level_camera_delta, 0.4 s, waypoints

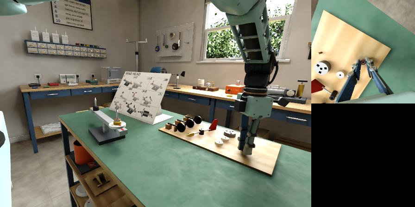R 318 259 471, 0 100 -1, -1 -1 -100, 19. Base. Camera 294, 1 23 97, 100 -2 0

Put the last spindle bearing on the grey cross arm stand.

R488389506500500500491
